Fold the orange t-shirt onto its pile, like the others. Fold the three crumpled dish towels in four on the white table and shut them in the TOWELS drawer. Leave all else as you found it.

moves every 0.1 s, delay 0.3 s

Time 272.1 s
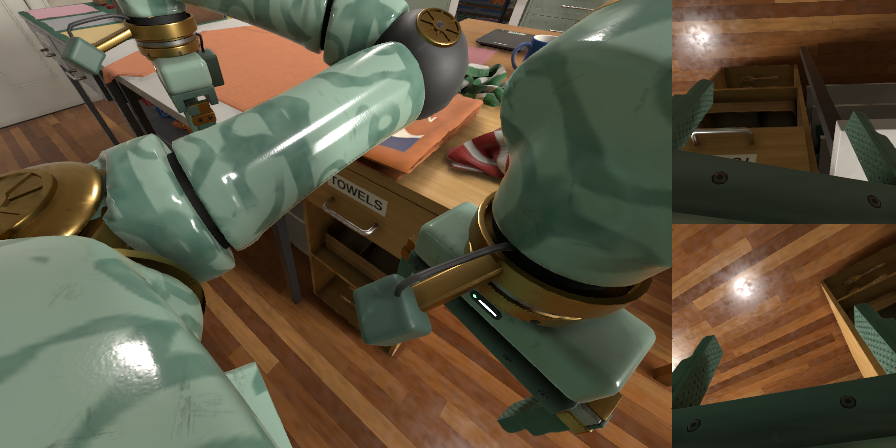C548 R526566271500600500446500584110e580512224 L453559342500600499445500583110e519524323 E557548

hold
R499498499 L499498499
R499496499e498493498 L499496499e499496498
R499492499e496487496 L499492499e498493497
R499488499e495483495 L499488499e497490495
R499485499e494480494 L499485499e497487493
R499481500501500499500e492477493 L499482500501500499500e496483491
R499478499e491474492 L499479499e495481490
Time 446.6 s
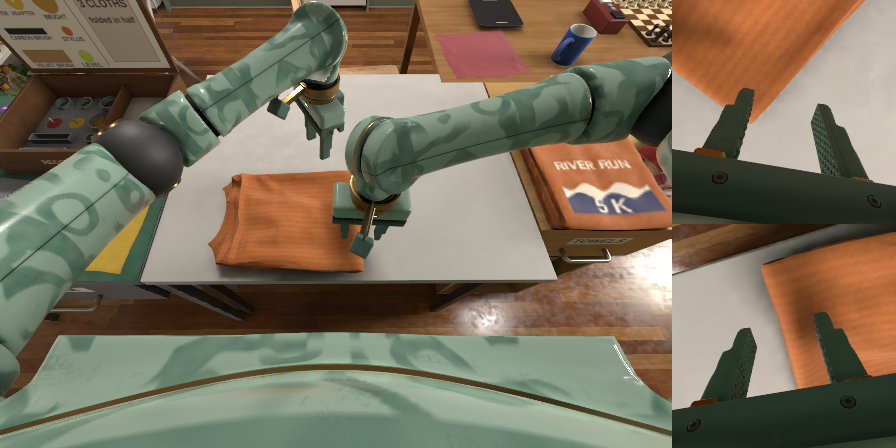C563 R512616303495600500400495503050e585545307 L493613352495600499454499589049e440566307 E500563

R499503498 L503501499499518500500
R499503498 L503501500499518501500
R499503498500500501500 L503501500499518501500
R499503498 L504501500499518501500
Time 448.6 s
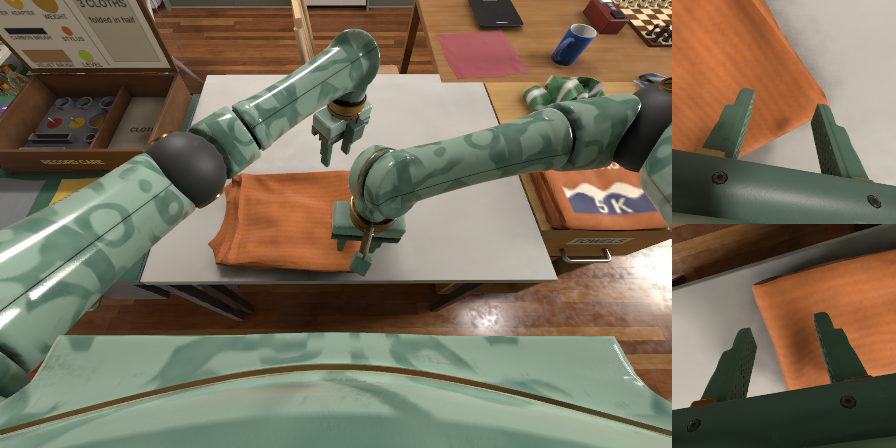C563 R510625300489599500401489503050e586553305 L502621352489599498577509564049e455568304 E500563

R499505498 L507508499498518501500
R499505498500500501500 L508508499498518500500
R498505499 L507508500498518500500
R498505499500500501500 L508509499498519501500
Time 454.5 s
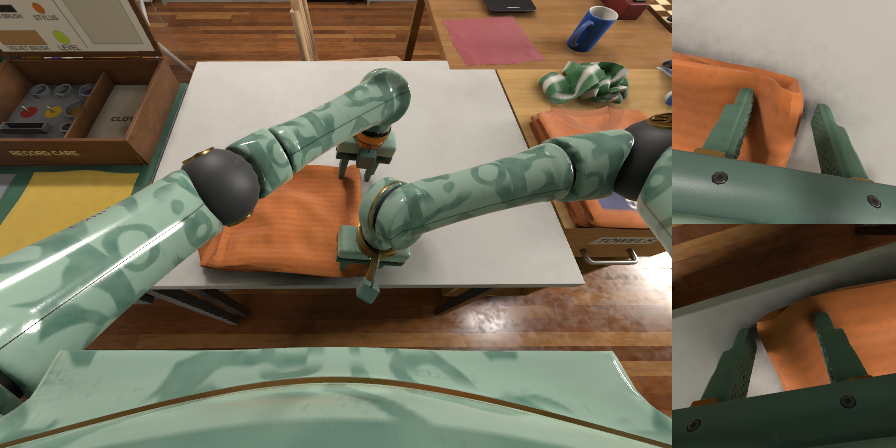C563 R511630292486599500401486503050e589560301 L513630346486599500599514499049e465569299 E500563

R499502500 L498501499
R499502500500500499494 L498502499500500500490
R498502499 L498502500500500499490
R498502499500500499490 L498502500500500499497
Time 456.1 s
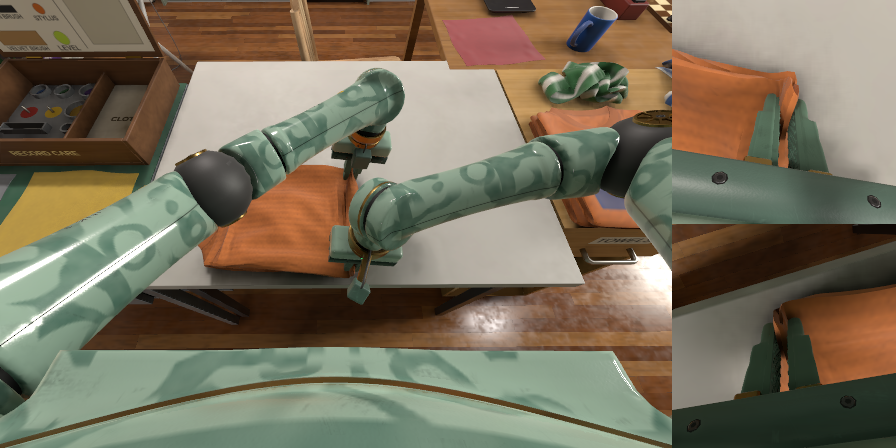C563 R508630293486599501401486503008e585560302 L510630346486599500599514499009e462571300 E500563

R499502499 L498503501
hold
L498502500
hold
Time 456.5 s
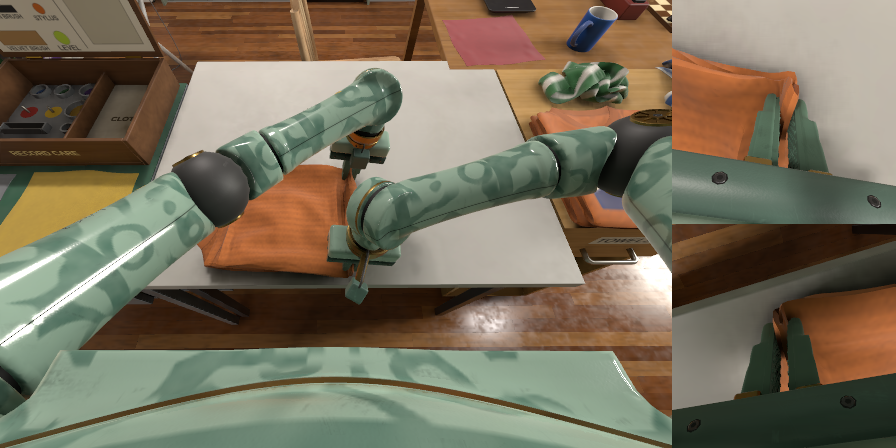C563 R508630293486599501401486503008e585560302 L509630346486599500599514499009e461571300 E500563

hold
hold
R498496499499500499500 L496497500500500499500
R496490499499500498500 L494490501500500498500
R492483499499500497500 L492483501500500497500
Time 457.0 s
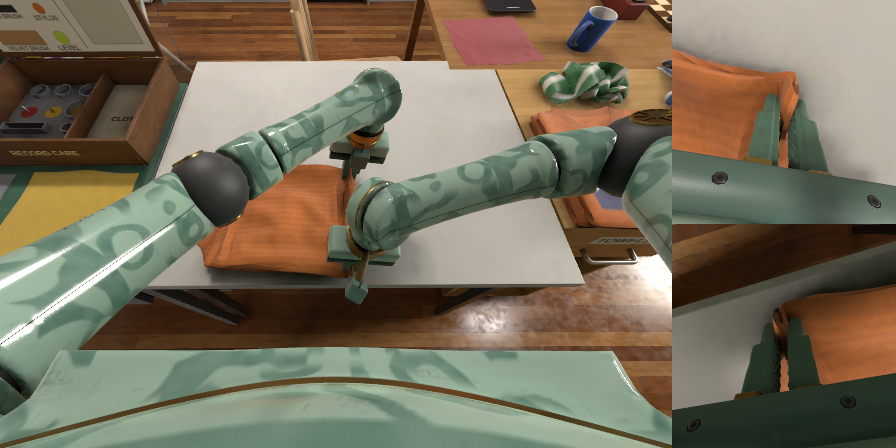C563 R508630293486599501401486503008e585560302 L509630346486599500599514499009e461571300 E500563

R491477499500499497500 L491477500500500497500
R490474499500499497500 L491474499500500497500
R490475499500500497500 L490474500500500498500
R490475499499500497500 L489475500500500498500
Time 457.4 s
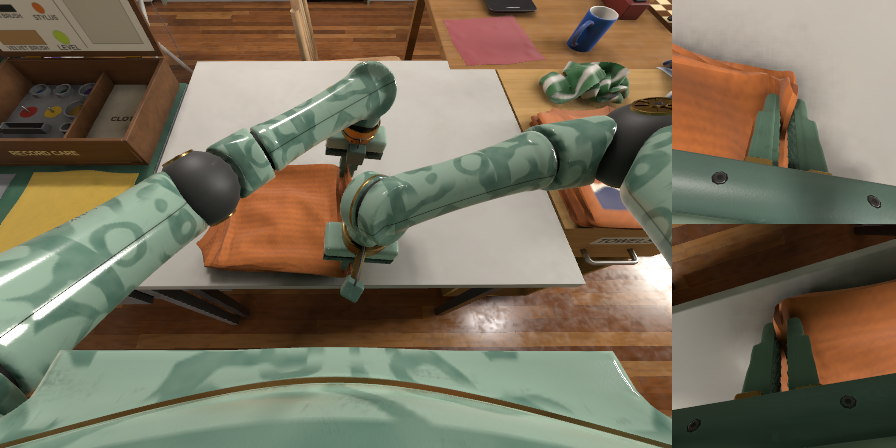C563 R506626293488599500401488503007e582556304 L507626346489599500599511499008e457572300 E500563

R490475499 L489475500500500498500
R489475499500500498500 L489474500500500498500
R489476499500500498500 L489475500500500498500
R488475499500500498500 L489475500500500498500
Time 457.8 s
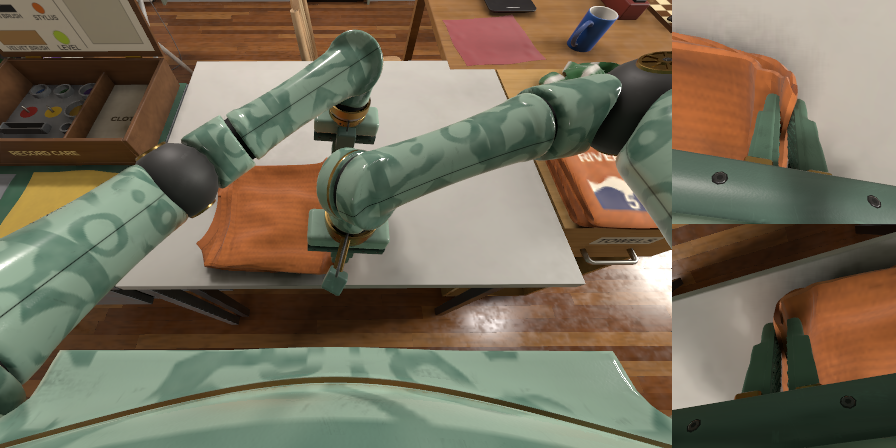C563 R502615293493600500400493502007e575547308 L503616346492600500600508499008e450570303 E500563

R488475499499500498500 L489475499500500498500
R487476499499500498500e483481501 L488474500500500498500
R487476499500500498500e483483501 L487475500499500498500e480478508
R487476499500500498500 L487476500499500498500e479478507
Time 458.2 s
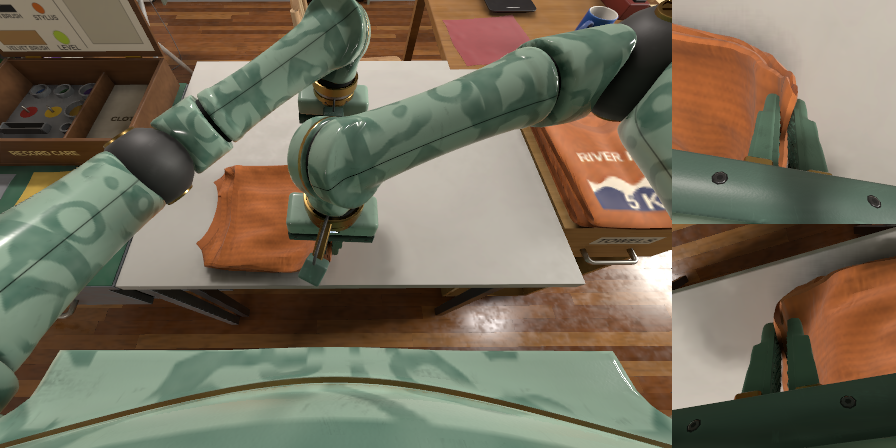C563 R498605293495600500400495502007e569538310 L499605346496600501600504499008e443566305 E500563

R487477499500500498500 L487477500500500498500
R489481499500500498500 L490480500
R492487499 L493486499500500499500
R497494499 L496493500
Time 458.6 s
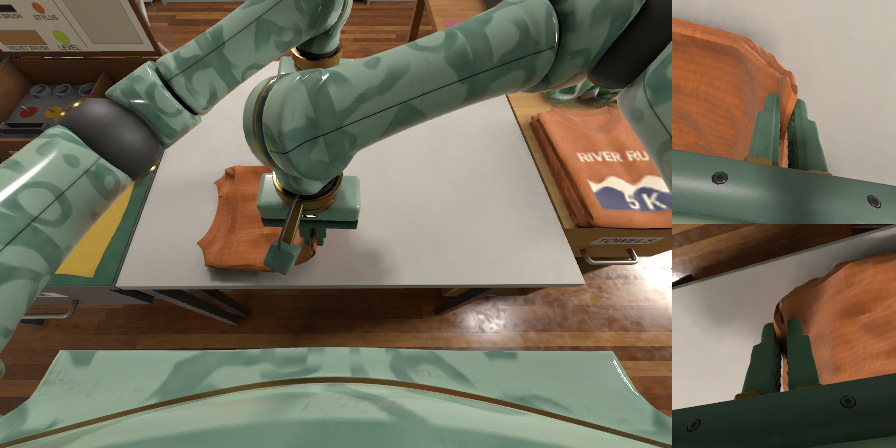C563 R492595293498600499400498503007e562530310 L493595346498600500600502499008e435558308 E500563

hold
hold
hold
hold
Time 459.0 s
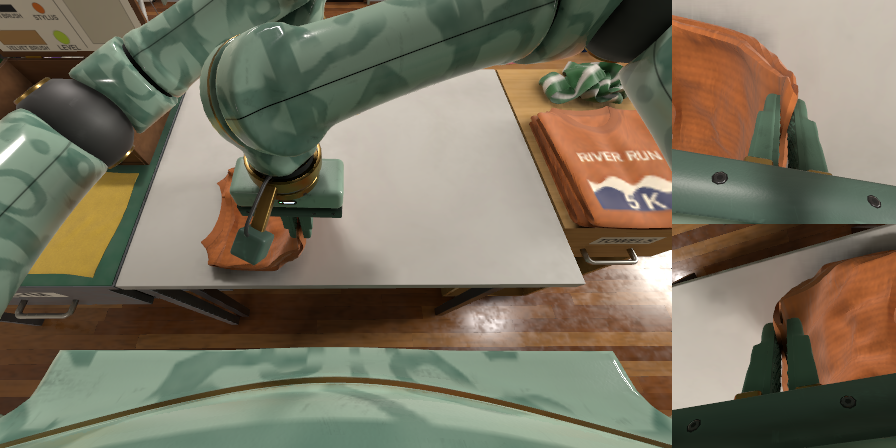C563 R489589293500600499400500503007e558524310 L490589346500600501600500499008e431554309 E500563

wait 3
R500497499 L500498499
R500493499e498483496 L500493499e498488499
R500488499e497470493 L500487499e497478498
R500483499e497464490 L500481499e498472496
R500479498e498464490 L499479499e499472495
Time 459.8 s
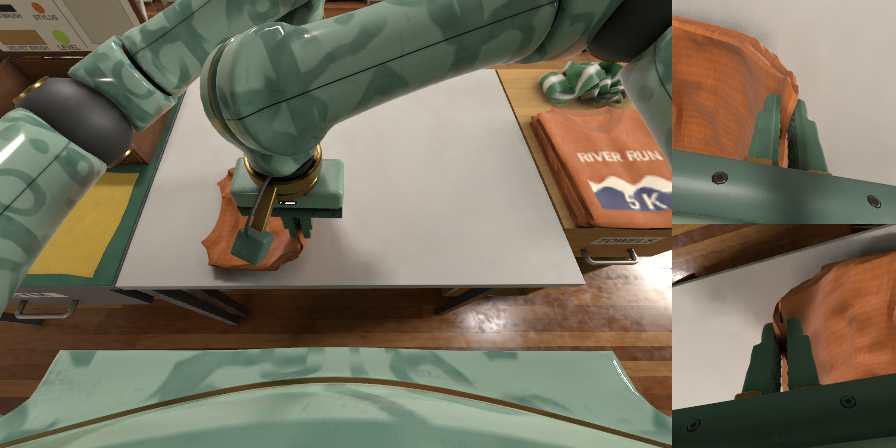C563 R489589293500600499400500503007e558524310 L490589346500600500600500499008e431554309 E500563

R500474499501500500500e498462489 L500473500e500468495
R500474499e499464489 L500473500e500469495
R500478499e499471491 L500477499e501474495
R500480500e499475492 L500480499e501477495
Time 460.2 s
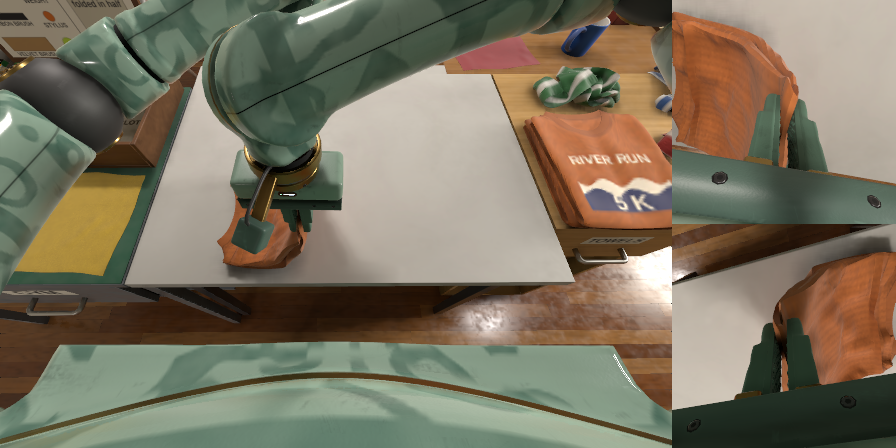C563 R489588296500600499400500503007e557516309 L490588349500600500600500499008e430550311 E500563

R500481500e499476493 L500481500e502479495
R500481499e499477493 L500481500e502480495
R500481499e499477494 L500481499e502480495
R500481499e499477494 L500481499501500500500e502479495
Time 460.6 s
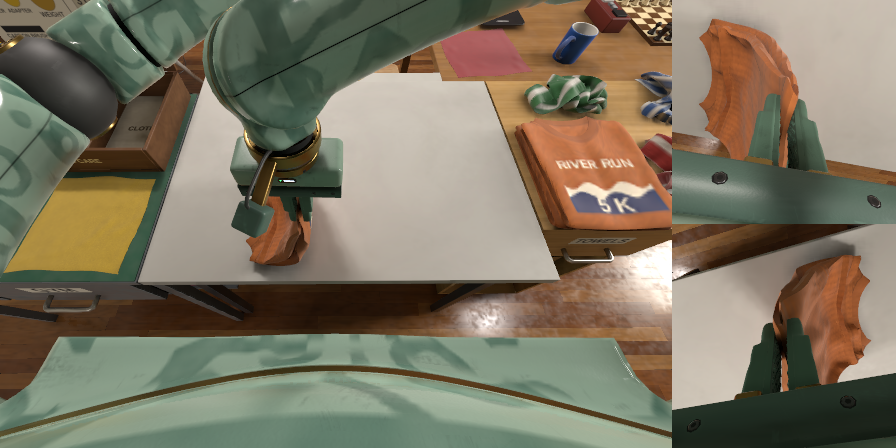C563 R489587299500600500400500503007e557512309 L490587352500600500600500499008e431546312 E500563

R500479499e499475493 L500479500e502477495
R501479499e499476494 L500479500e503477495
R500479500e499475494 L500478500e503477495
R500480500e499476494 L500480499e503478495
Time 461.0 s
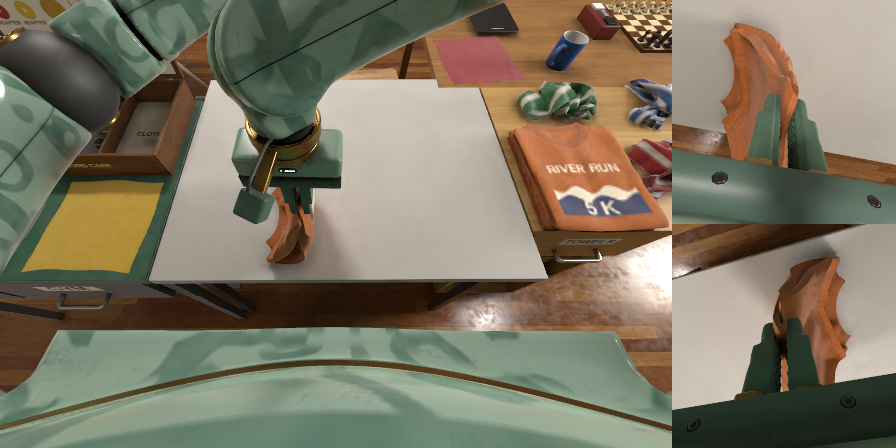C563 R489587302500600500400500503007e557510309 L490587355500600501600500499008e432545313 E500563

R500478499e499474494 L500478500e503476496
R500479499e499475494 L500479500e503477496
R500479499e499476495 L500479499e503478496
R500477499e499475495 L500478499e503477496
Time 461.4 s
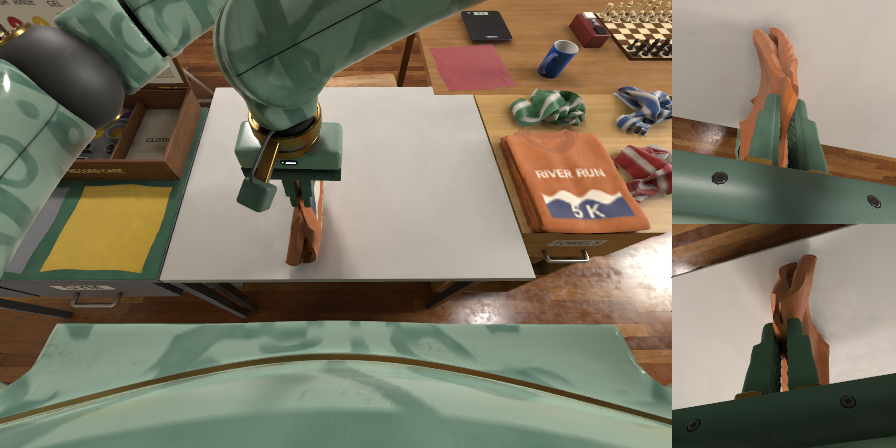C563 R489588305500600500400500503007e557509309 L490588358500600501600500499008e433545314 E500563

R500477500e499474495 L500477500e504476496
R500477499e498473494 L500476500e504475496
R500477499e498473495 L500477500e503476497
R500478500e498474495 L500478500e503477497
